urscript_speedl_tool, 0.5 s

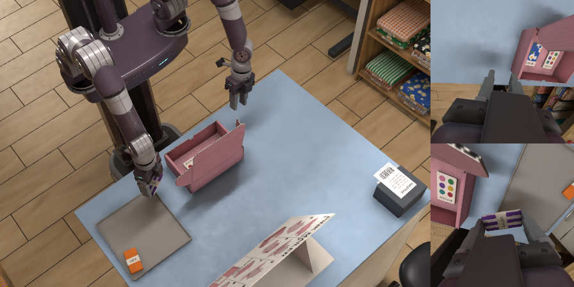R -308 1469 833, 0 100 -1, -35 -1 -94, 81. L -20 1446 1125, -10 97 -20, -75 -21 -62, 34. Base. Camera 1584, -6 83 55, 100 7 0

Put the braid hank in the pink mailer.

speedl(in_tool([0.067, -0.190, -0.013, 0.01, 0.00, 0.87]), a=5) # right
rq_move(63) # right
speedl(in_tool([0.000, -0.001, 0.000, 0.00, 0.00, 0.00]), a=5) # left
rq_move(163) # left
set_base([0.000, 0.000, 0.000])
